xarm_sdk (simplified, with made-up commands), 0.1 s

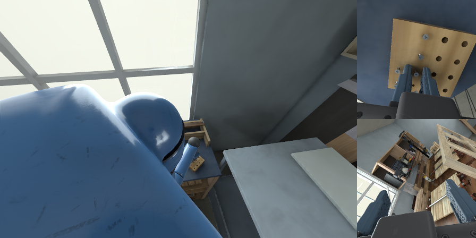R 168 -761 1670, -9 -100 -1, -72 7 -69, 94. L 347 386 898, 0 0 -100, 27 -96 0, 18. Base. Head 62 46. Camera 68 71 1762, 33 61 -72, 88 -47 0
right.set_servo_cartesian([168.5, -760.6, 1669.8, -90.7, -46.5, 175.6])
right.set_gripper_position(850)
left.set_servo_cartesian([346.7, 386.0, 898.1, -179.9, 0.3, 15.9])
left.set_gripper_position(163)
base.move(0.0, 0.0, 0.0)
head.move(61.7, 46.0)

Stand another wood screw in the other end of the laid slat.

right.set_servo_cartesian([168.7, -760.4, 1669.8, -90.7, -46.5, 175.6])
left.set_servo_cartesian([346.7, 385.9, 899.0, -180.0, 0.3, 15.9])
left.set_gripper_position(144)
